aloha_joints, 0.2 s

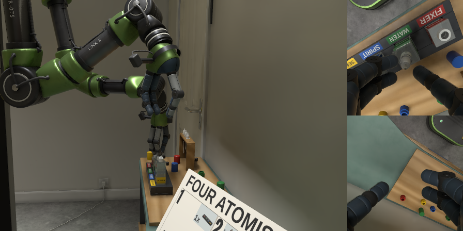R joints 12 -4 132 -26 -96 -147, 421 -340 1138, 0 0 -100, -57 82 0, 38, tips 0 -28 145, 12 27 147, -12 27 147. L joints -37 7 85 -39 -93 -91, 461 17 942, -2 -1 -100, 59 81 -2, 18, tips 0 18 145, 12 -17 147, -12 -17 146. Torso joints 816. Base. Camera 330 -1088 1251, 16 97 -16, 99 -15 3
[-0.649, 0.128, 1.485, -0.683, -1.624, -1.587, 0.14, 0.000, 0.018, 0.145, 0.012, -0.017, 0.147, -0.012, -0.017, 0.146, 0.202, -0.068, 2.304, -0.459, -1.678, -2.566, 0.30, 0.000, -0.028, 0.145, 0.012, 0.027, 0.147, -0.012, 0.027, 0.147, 0.816, 0.000, 0.000, 0.000]

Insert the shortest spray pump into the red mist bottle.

[-0.619, 0.116, 1.594, -0.684, -1.649, -1.713, 0.14, 0.000, 0.018, 0.145, 0.012, -0.017, 0.147, -0.012, -0.016, 0.146, 0.202, -0.068, 2.304, -0.459, -1.678, -2.566, 0.30, 0.000, -0.028, 0.145, 0.012, 0.027, 0.147, -0.012, 0.027, 0.147, 0.816, 0.000, 0.000, 0.000]
